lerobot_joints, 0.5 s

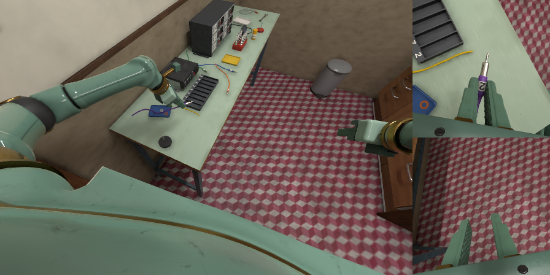R joints 44 64 -45 130 76 -94 78, 460 -278 1065, 57 7 -82, 11 -99 -1, 28. L joints 43 55 -50 100 89 -73 9, 501 271 950, 32 -34 -88, -71 -70 1, 10. Torso joints 410. Base. Camera 107 23 1431, 49 17 -86, 33 -94 0
{"right_j1.pos": 44.4, "right_j2.pos": 64.0, "right_j3.pos": -44.6, "right_j4.pos": 130.3, "right_j5.pos": 76.1, "right_j6.pos": -93.9, "right_j7.pos": 78.4, "right_grip.pos": 25, "left_j1.pos": 42.7, "left_j2.pos": 55.3, "left_j3.pos": -49.8, "left_j4.pos": 100.4, "left_j5.pos": 89.2, "left_j6.pos": -73.3, "left_j7.pos": 9.1, "left_grip.pos": 9, "t1.pos": 409.6, "forward.pos": 0.0, "left.pos": 0.0, "turn_left.pos": 0.0}

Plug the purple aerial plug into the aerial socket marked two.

{"right_j1.pos": 44.4, "right_j2.pos": 64.0, "right_j3.pos": -44.5, "right_j4.pos": 130.3, "right_j5.pos": 76.1, "right_j6.pos": -93.9, "right_j7.pos": 78.4, "right_grip.pos": 25, "left_j1.pos": 44.7, "left_j2.pos": 56.2, "left_j3.pos": -49.5, "left_j4.pos": 101.9, "left_j5.pos": 91.8, "left_j6.pos": -76.0, "left_j7.pos": 10.9, "left_grip.pos": 0, "t1.pos": 409.5, "forward.pos": 0.0, "left.pos": 0.1, "turn_left.pos": 0.0}
